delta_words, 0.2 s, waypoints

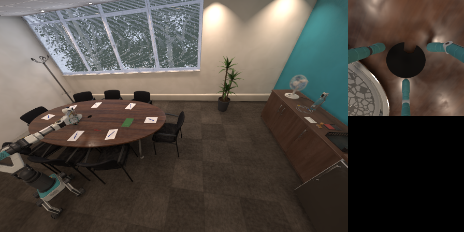R -1893 1287 1541, 0 100 0, -17 0 -99, 83, tips 0 -48 199, 42 24 199, -41 24 199. Base. Camera 1298, -6 63 77, 100 9 0

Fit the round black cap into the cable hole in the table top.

R left 3 down 1 near 1 tipaway 0 close 8t500505500i497498500m503498500 B500500500
